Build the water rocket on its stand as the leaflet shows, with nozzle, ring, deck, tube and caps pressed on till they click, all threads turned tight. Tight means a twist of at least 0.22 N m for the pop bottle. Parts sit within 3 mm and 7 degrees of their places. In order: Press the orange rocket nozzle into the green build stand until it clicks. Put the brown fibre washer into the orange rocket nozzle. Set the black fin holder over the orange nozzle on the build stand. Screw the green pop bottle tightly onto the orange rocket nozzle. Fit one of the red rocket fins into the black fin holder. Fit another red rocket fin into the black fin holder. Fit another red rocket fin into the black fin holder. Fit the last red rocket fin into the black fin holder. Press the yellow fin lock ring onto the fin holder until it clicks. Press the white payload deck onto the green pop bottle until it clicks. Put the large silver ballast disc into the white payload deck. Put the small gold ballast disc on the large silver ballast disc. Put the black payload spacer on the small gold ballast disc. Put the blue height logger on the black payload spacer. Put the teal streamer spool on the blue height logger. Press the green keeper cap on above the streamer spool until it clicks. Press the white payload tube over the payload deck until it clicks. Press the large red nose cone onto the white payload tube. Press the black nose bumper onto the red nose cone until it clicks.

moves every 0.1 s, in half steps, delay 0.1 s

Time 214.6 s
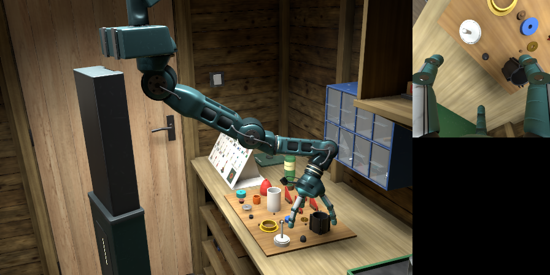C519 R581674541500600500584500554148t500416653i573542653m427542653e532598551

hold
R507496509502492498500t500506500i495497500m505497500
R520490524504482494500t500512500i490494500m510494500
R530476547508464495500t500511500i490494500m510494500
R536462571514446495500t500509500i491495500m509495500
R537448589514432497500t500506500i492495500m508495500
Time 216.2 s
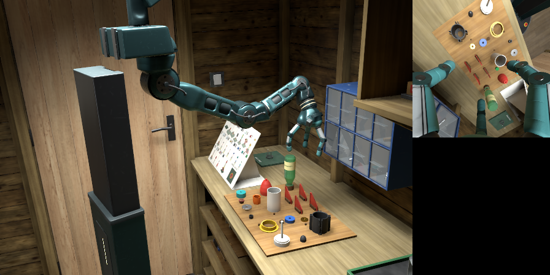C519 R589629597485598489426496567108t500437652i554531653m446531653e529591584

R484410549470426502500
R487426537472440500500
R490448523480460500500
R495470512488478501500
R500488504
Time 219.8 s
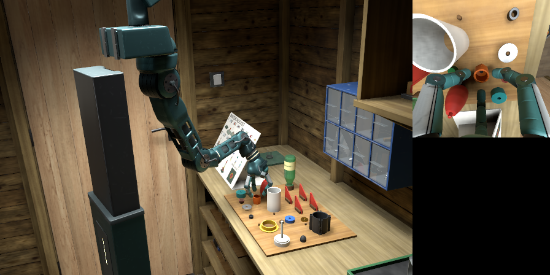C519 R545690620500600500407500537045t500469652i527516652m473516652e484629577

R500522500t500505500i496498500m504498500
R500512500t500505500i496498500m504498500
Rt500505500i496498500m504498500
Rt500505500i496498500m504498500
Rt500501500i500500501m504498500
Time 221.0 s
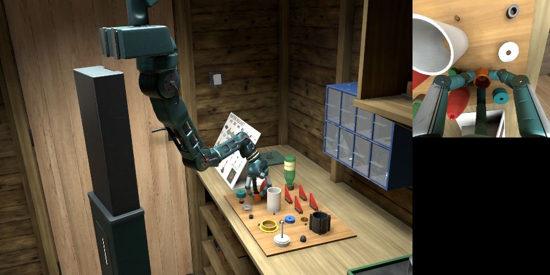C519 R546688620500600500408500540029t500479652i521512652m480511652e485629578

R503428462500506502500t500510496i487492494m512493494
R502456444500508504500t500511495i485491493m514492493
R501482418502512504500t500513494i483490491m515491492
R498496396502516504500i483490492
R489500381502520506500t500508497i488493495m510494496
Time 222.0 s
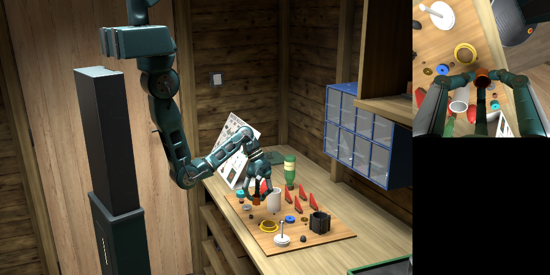C519 R539670573494600505422492562028t500479652i521512652m480511652e472636556

R457488434500514502500
R471492460500508502500
R485496483t500510496i486492493m513493494
R496500496t500508497i488493495m510495496
Rm510495496
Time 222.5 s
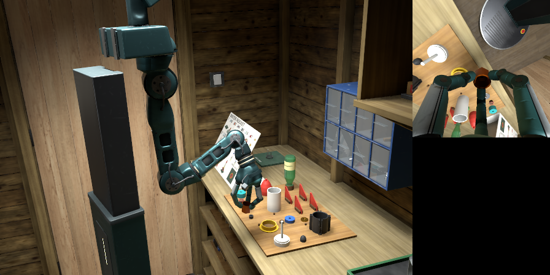C519 R528668557493599508429489570028t500479652i521512652m481511652e462637552

hold
Rm511494495 B500500501
B497500506
B493500515
B488500525
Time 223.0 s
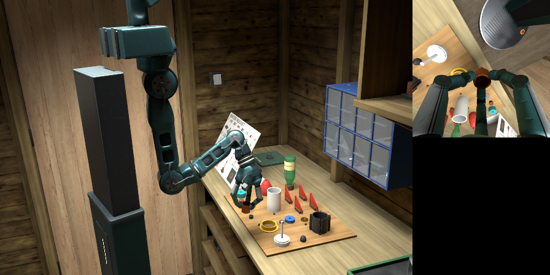C519 R528668558492599507429489570029t500479652i521512652m480511652e462637552

R496498500 B483499534
B479499544
B476499551
B472499557
R500500500 B469498564
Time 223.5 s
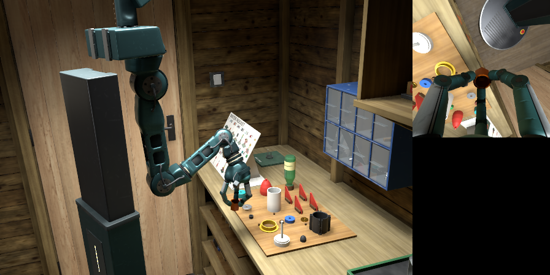C519 R517668564492599506420490559029t500479652i521512652m480511652e452637548

B466498571
B464497574
B463497576
B462497577
R500500500 B462497577
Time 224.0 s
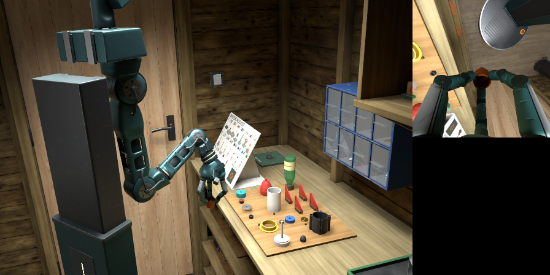C519 R493668571490599504407490535029t500479652i521512652m480511652e435637538

B462497578
B463497576
R502500500 B465497572
B467497567
B470498561
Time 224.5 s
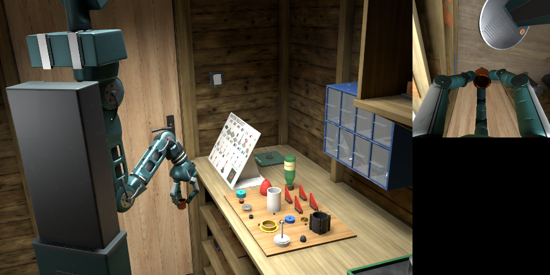C519 R466668570490599501401490506029t500479652i521512652m480511652e421637522

B473498555
B476498549
B480499541
B485499531
R502500500 B489499523
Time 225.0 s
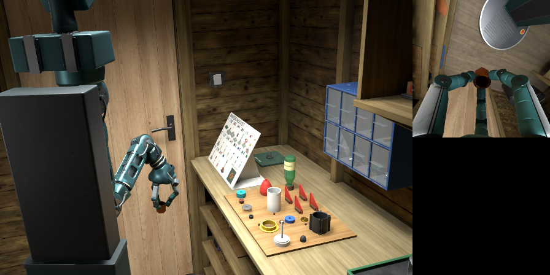C519 R449668565490599499402490485029t500479652i521512652m480511652e414637509

B493499515
B498499506
B505499502
B512499501
B519499503
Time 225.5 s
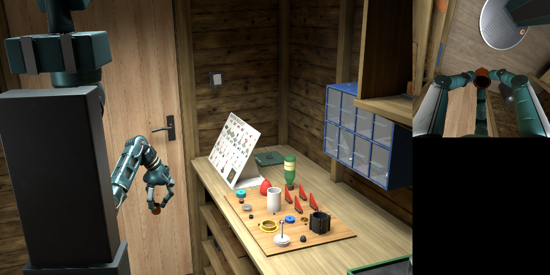C519 R445668564490599498402490481029t500479652i521512652m480511652e413637506

B526499505
B533500507
Rm511495495 B540500507
B546500505
B550500505
